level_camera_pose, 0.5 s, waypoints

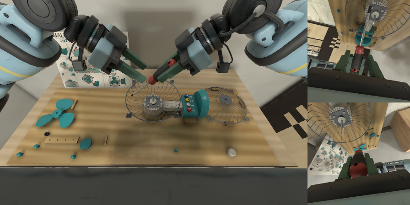R 26 214 257, -70 71 0, -4 -4 -100, 32. L -35 205 254, 72 70 0, 0 -1 100, 46. Base. Head 0 55. Camera 514, 0 82 58, 100 0 0
R506554314430571500496496400032 L491551314572570500500499600046 B500500500 E500500

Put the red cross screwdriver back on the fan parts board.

R506554314430571500496496400000 L500559314573568500500499600046
